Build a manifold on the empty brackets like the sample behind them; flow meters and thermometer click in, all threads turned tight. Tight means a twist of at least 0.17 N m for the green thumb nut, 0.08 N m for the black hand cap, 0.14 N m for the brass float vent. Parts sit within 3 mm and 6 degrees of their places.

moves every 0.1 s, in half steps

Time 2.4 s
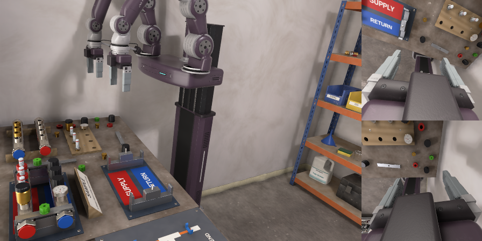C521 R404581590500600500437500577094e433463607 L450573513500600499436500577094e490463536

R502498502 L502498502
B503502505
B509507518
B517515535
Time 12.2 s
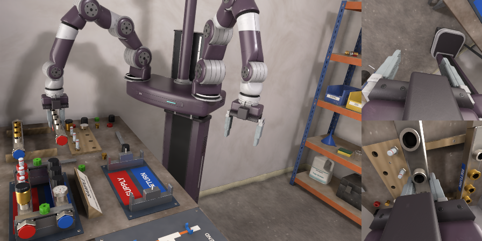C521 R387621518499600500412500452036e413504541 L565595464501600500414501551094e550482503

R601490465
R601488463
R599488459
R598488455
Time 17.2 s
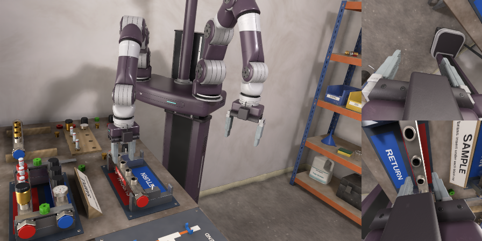C521 R463620461500600499413500451047e462517511 L566595464500600500414500551094e550482503

R404464545500500502503
R390488550
R386500552
R386504552
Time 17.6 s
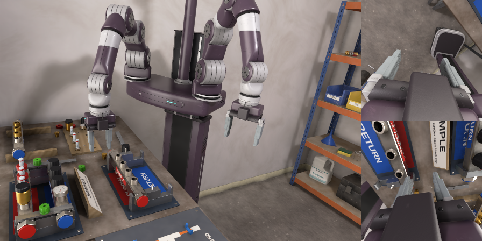C521 R439618472500600499413500452050e449509517 L565595464500600500414500551094e550482503

R384504554
R382504555
R384504554
R386504554
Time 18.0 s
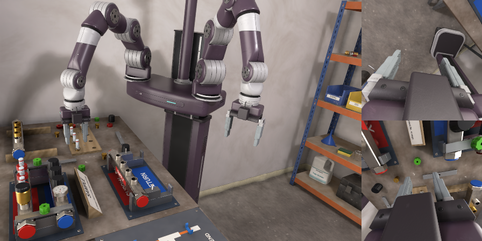C521 R415619483501600500413500452050e434508522 L566595464500600500414500551094e550482503

R384504552
R382506553
R384506552500500502503
R386504554
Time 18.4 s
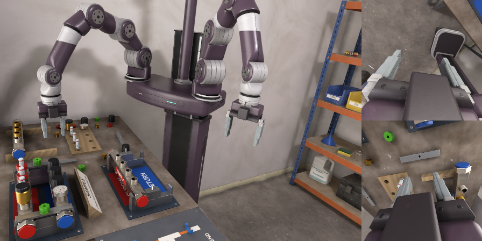C521 R390620494501600499413500451053e419510529 L565595464500600500414500551094e550482503

R386504554
R384506554
R384504552
R386504552
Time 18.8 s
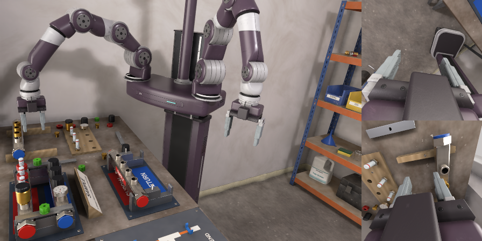C521 R365621506501600500413500452053e405515536 L565595464500600500414500551094e550482503

R388504552
R398506547
R421510537
R454516522
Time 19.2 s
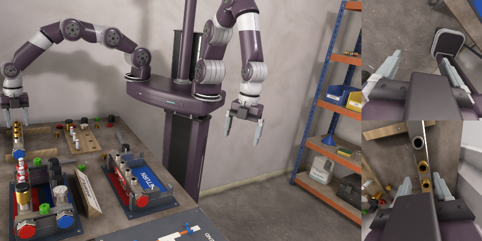C521 R346623514501600500413501452053e395525543 L565595464500600500414500551094e550482503

R481514510
R494506505
R500500502
hold
hold
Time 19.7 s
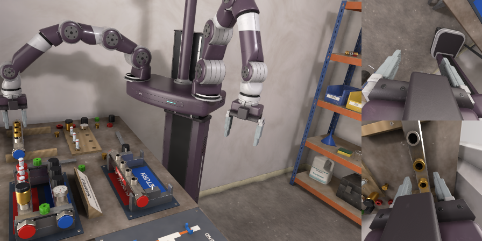C521 R344625515500600500412500452053e393528543 L565595464500600500414500551094e550482503

hold
hold
R502498500
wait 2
R502498502
hold
R502500502
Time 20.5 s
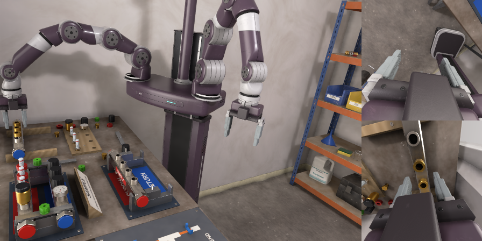C521 R344625515500600500412500452053e393527543 L565595464500600500414500551094e550482503

R502512502
R502524504
R502540504
R502552504
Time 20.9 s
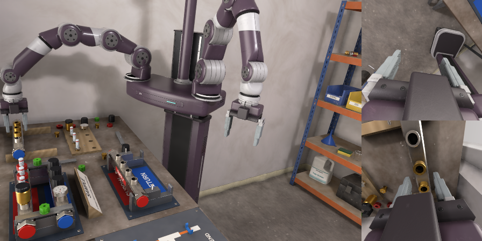C521 R345631515500600500412500452053e392531543 L565595464500600500414500551094e550482503

R502544502
R502530502
R502512502
R502502502
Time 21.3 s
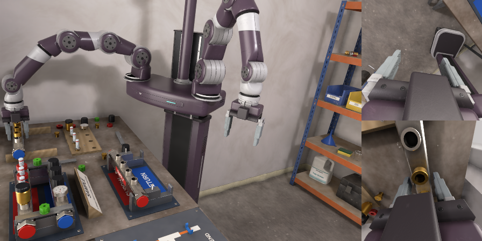C521 R345638515500600500413500452053e391537542 L565595464500600500414500551094e550482503

hold
R500498502500500500460
R500498502500500500460
R502498502500500500460
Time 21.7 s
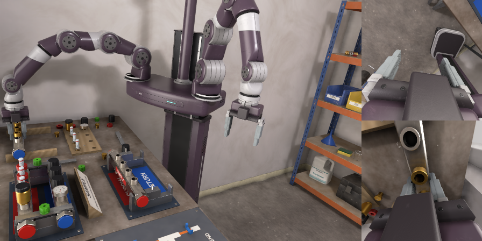C521 R345638515500600500412500452035e391537542 L565595464500600500414500551094e550482503

R502498502500500500490
R502498502500500500490
R502498502500500500490
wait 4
R500486500
R502470500
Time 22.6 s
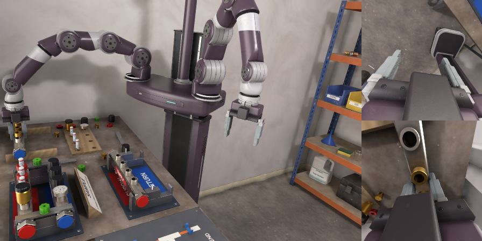C521 R345638516500600500413500452036e391536542 L565595464500600500414501551094e550482503

R506440497
R518418494
R541412488
R567422482
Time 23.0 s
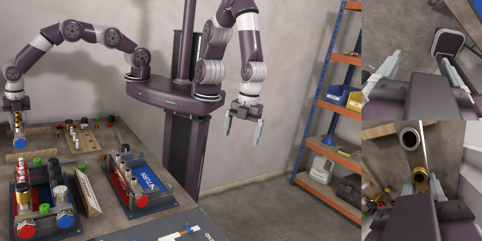C521 R349624514500600500412500452036e396523542 L565594464501600500414501551094e550482503

R584446475
R594468472e546444478 Le500500500
R600482471
R602486471
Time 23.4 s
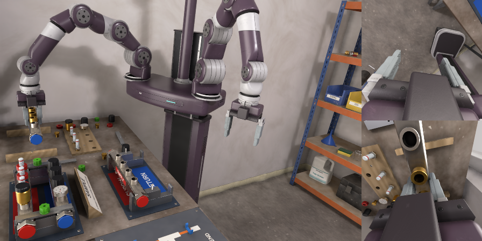C521 R368617508499600500412499452036e407510539 L565595464501600500414501551094e550482503

R604488471
R602488471
R602488471
R602488471
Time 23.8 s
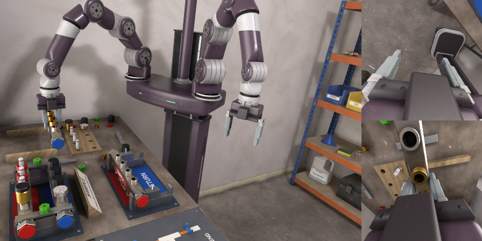C521 R391616501499600500412499452036e419504534 L565595464501600500414501551094e550482503

R600488471
R600488471
R602488471
R602488471
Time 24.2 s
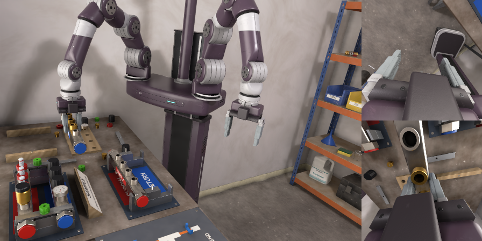C521 R412614494499600500412499452036e431500529 L565595464501600500414501551094e550482503

R600490471500498498500
R600490471
R600490473
R600488473
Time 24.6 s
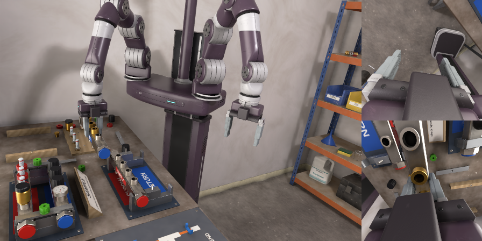C521 R434613487500600500413500451036e444499526 L566595464500600500414500551094e550482503

R602488471
R600490471
R600490471
R600488471
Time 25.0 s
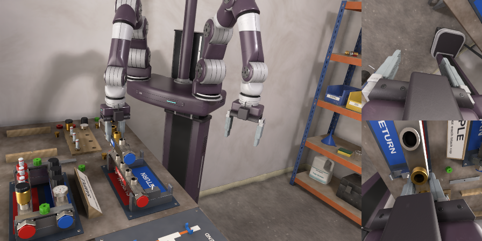C521 R455612480499600501413500451036e457501523 L566595464500600500414500551094e550482503

R600488471
R598492473
R596504473
R588518474
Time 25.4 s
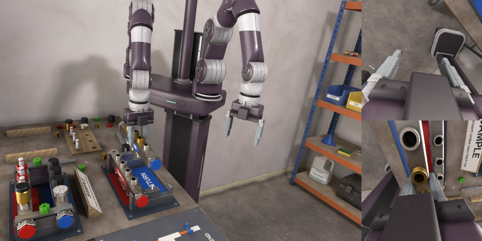C521 R477613473499600500413500451036e469505520 L566595464500600500414500551094e550482503

R565540482
R539556491
R518548498
R506528501
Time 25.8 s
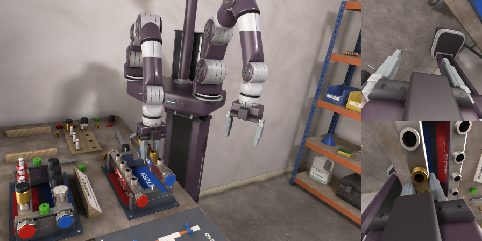C521 R487624470500600500413500451036e475514515 L566595464500600500414500551094e550482503

R500510502
hold
R500494502
hold
hold
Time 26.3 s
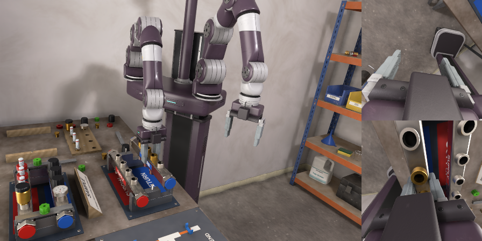C521 R487626470500600500413500451036e476516514 L566595464500600500414500551094e550482503

R498500502
R498508502500502500500
R498514502
R498518502
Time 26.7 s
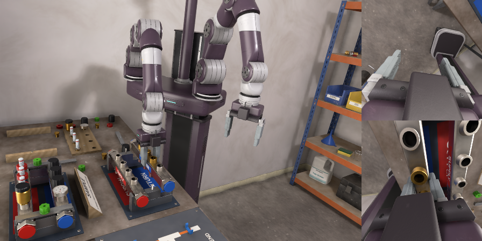C521 R487629470500600500412500452036e476518513 L566595464500600500414500551094e550482503

R498524502
R500528502
R500524504
R500514504
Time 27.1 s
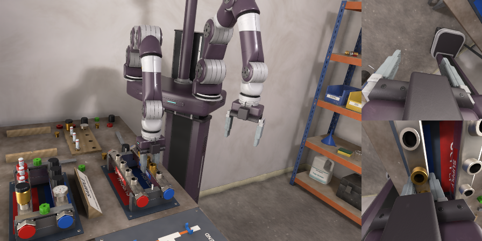C521 R487636470500600500412500452036e476523511 L566595464500600500414500551094e550482503

R498504504
hold
hold
R500500502500500500511
hold
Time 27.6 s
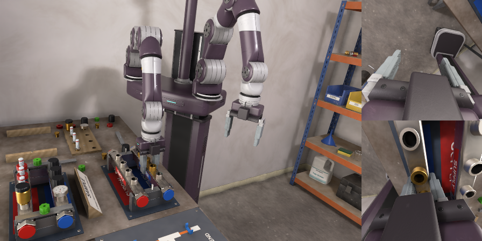C521 R487637470500600500412500452047e476524511 L566595464500600500414500551094e550482503

hold
R498498504
R498494504
R498486502
R500472502
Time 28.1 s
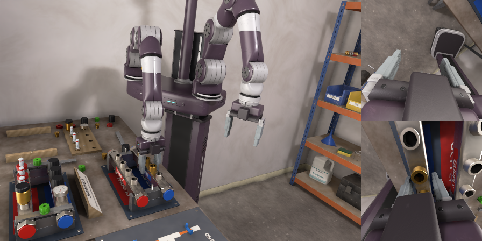C521 R487635470500600500412500452047e476523511 L566595464500600500414500551094e550482503

R500454504
R500442504
R498440502
R498450502
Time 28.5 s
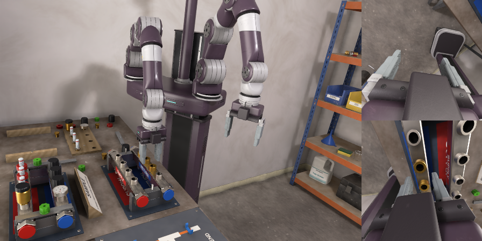C521 R487624470500600500412500452047e475515515 L566595464500600500414500551094e550482503

R500464502
R500482502
R500492502
hold
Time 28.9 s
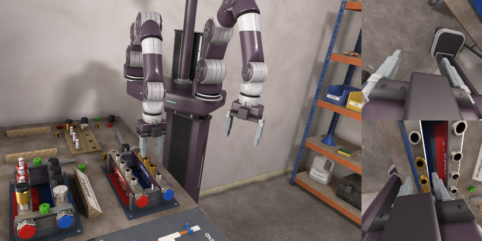C521 R487619470500600500412500452047e475512516 L566595464500600500414500551094e550482503

R498498502
hold
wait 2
R498498504
hold
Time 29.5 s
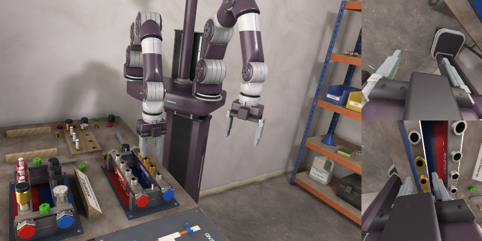C521 R486619470500600500412500452047e475512516 L566595464500600500414500551094e550482503

hold
hold
B499503502
B496513508
B491527517
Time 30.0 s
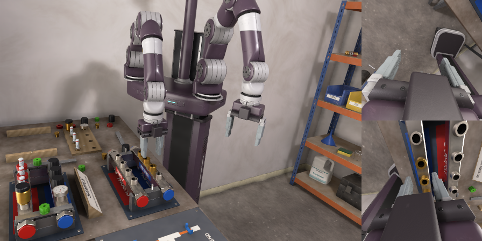C521 R489619470500600500413500451047e478512515 L568594464501600500414501551094e553482503

B487539525
B483548530
B482552532
B482552533
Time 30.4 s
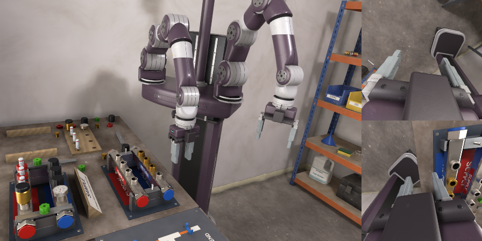C521 R519619465500600500417500444047e503512509 L599595466500600500410500543094e579482503

B484547531
B487538524
B491527517
B495513509
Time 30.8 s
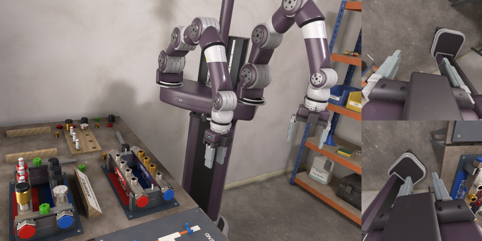C521 R545619462499600500422500437047e525511506 L624595470500600500407500536094e601481506

hold
hold
hold
hold
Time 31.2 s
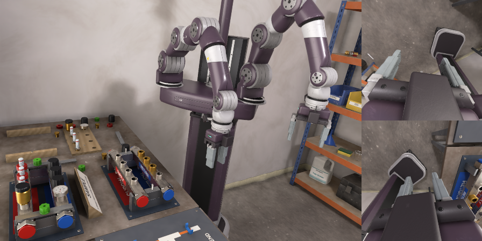C521 R545619463500600500422500437047e526512506 L624594471501600500407501536094e602481506

hold
hold
hold
hold
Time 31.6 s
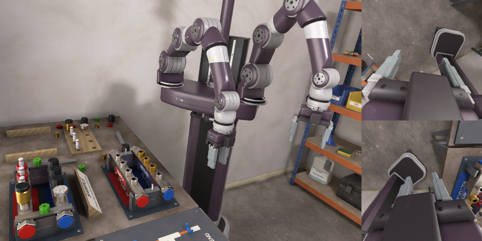C521 R546619462500600500422500437047e526512506 L625595470500600500406500535094e603482506

hold
R498484502
R492470503500502500500
R461468507500514500500
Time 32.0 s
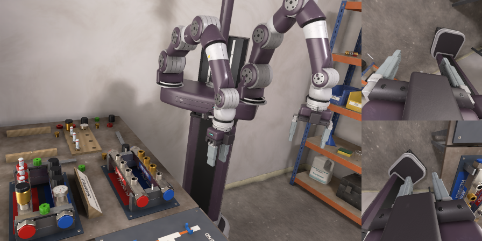C521 R545616462500600500422500438047e525509507 L625595470500600500407500535094e603482506

R425474513500524500500
R399490517500532500500
R383504518500538500497
R379512519500540500500
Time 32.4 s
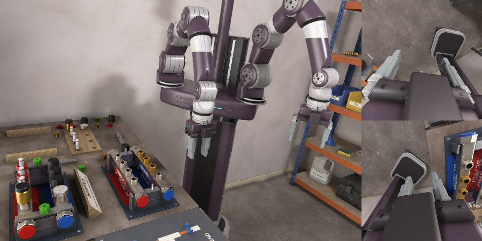C521 R525614466501600500410501457044e514503508 L625595470500600500407500535094e603482506

R379512521500540502500
R379512521500542502500
R377512521500542502500
R377512519500540502500
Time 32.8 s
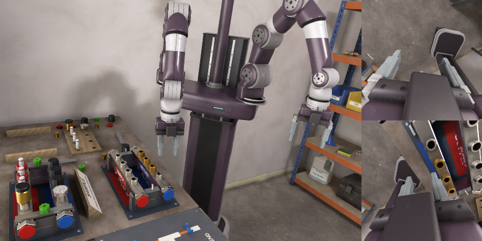C521 R499617470501600499401501487044e498502508 L625595470500600500407500535094e603482506

R375514521500540502497
R377512521500540502500
R377512521500540502500
R377512519500540502500
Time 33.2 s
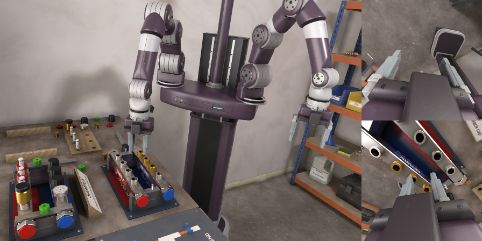C521 R473620474501600500401501517041e482504509 L625595470500600500407500535094e603482506

R377512519500542502500
R375514521500542502500
R375514521500540502497
R377512519500540502500
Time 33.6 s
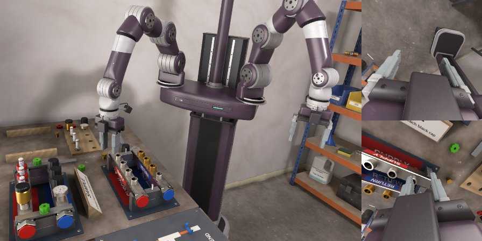C521 R446623478501600500411501546039e466509512 L625595470500600500407500535094e603482506

R379512519500540502500
R377512519500542502500
R375514521500542502500
R379514521500540502500
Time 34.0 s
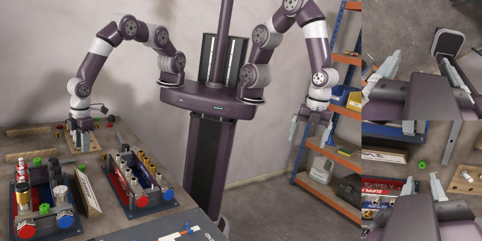C521 R420626482501600500430501571038e451517516 L625595470500600500407500535094e603482506

R383516518500538504500
R401534515500532504500
R429552512500524502500
R459550508500514502500
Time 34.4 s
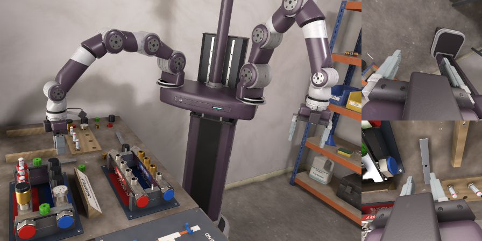C521 R399633485501600500449500586038e439531518 L624595470500600500407500535094e603482506

R484538503
R498520500498502502500
hold
R502498502
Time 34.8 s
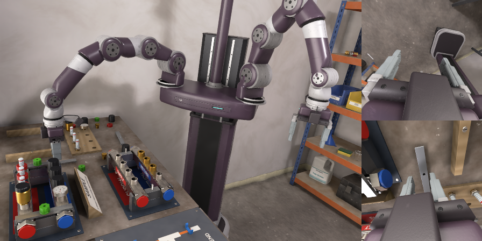C521 R397639486500600500451500587038e438537518 L624595470500600500407500535094e603482506

hold
hold
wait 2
R504498500
hold
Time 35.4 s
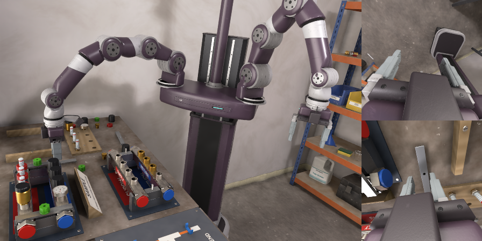C521 R397639486500600500451500587038e438536518 L624595470500600500407501535094e603482506

hold
hold
R498506504
R499514508
R499528510
